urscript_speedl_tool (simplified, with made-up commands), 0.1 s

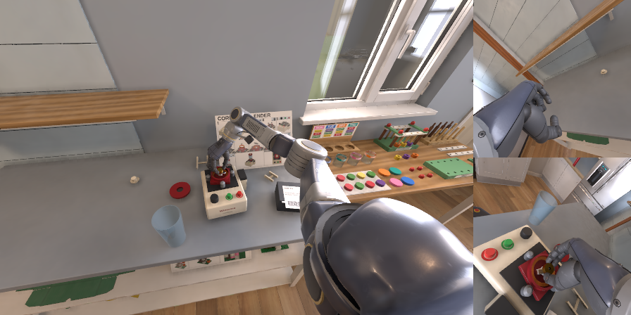R -71 505 535, 0 100 0, -85 0 -53, 19, tips 15 30 125, 24 64 126, 6 65 125, -10 40 66, -21 39 59. L -510 322 118, -21 94 27, 57 34 -75, 15, tips 17 -25 106, 17 -68 108, 6 -44 74, -10 -40 66, -21 -39 59. Base. Head -33 39. Camera 655, 0 64 77, 100 0 0

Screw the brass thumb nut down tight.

right: speedl(in_tool([0.001, -0.002, 0.004, 0.01, 0.01, 0.90]), a=5)
right: rq_move(251)
right: set_thumb([0.009, 0.097, -0.053])
right: set_index([-0.011, -0.052, -0.023])
right: set_middle([0.004, -0.051, -0.024])
right: set_ring([0.000, 0.000, 0.000])
right: set_little([0.010, 0.000, -0.010])
left: speedl(in_tool([0.000, 0.000, 0.000, 0.00, 0.00, 0.00]), a=5)
left: rq_move(214)
left: set_thumb([0.000, 0.000, 0.000])
left: set_index([0.000, 0.000, 0.000])
left: set_middle([0.000, 0.000, 0.000])
left: set_ring([0.000, 0.000, 0.000])
left: set_little([0.000, 0.000, 0.000])
set_base([0.000, 0.000, 0.00])
set_head([0.00, 0.00])
